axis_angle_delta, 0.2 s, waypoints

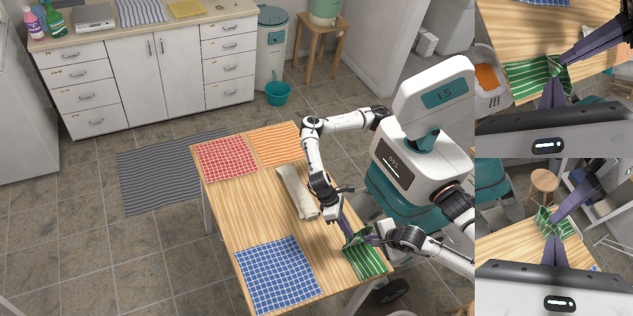R 380 141 907, -38 48 -79, 63 76 16, 2. L 330 182 904, 0 -49 -87, 0 -87 49, 2. Base. Camera 1000 630 2077, -23 -62 -75, -94 34 1

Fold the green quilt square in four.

right position: -0.4 1.6 0.5; rotation: 0.77 -0.62 0.17 5.9; gripper: 0.1
left position: 0.0 1.2 -0.4; rotation: -1.00 -0.05 0.00 2.7; gripper: 0.0
base: 0.0 0.0 0.0
